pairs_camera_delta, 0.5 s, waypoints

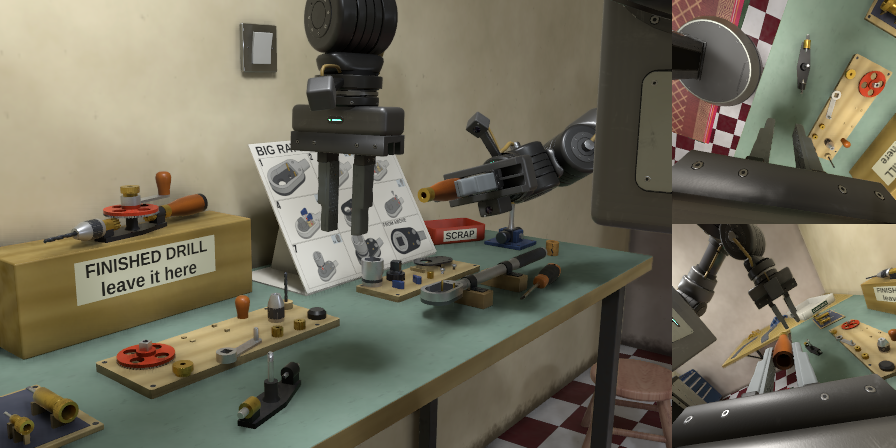R 144 -42 879, -65 16 -74, -73 16 67, 24. L 9 -3 750, -3 98 17, -85 -11 51, 26. Camera 1033, 0 -98 -20

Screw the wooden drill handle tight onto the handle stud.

R: position x=+30 y=-7 z=+34 rotation rx=+28.1 ry=-7.2 rz=+32.4 grip=-10 | L: position x=-71 y=+91 z=-43 rotation rx=+1.9 ry=-8.7 rz=-3.2
